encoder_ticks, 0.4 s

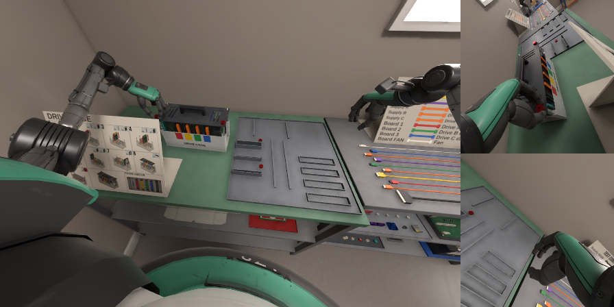R joints 51 38 -28 83 49 -79 3, 609 -275 236, 0 -1 -100, 96 27 0, 28, tips 15 25 124, 24 68 125, 7 68 125, -10 40 66, -21 39 60. L joints 52 49 -16 48 80 -96 -82, 516 476 182, 0 1 -100, -42 91 1, 12, tips 18 -30 124, 25 -57 125, 7 -58 125, -10 -40 62, -21 -40 56. Torso joints 368. Base. Head 17 49. Camera 85 21 572, 62 19 -77, 28 -96 -1
2632,2479,1732,2990,2606,1154,2078,28,15,25,124,24,68,125,7,68,125,-10,40,66,-21,39,60,2644,2604,1862,2598,2957,955,1120,12,18,-30,124,25,-57,125,7,-58,125,-10,-40,62,-21,-40,56,368,0,0,2048,2236,2602

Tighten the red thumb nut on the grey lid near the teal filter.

2632,2479,1733,2989,2607,1154,2077,28,15,25,124,24,67,125,7,68,126,-10,40,66,-21,39,59,2435,2673,1963,2851,2938,1134,1493,27,16,-23,124,24,-67,125,6,-67,125,-10,-40,64,-21,-40,58,368,0,0,2048,2235,2600
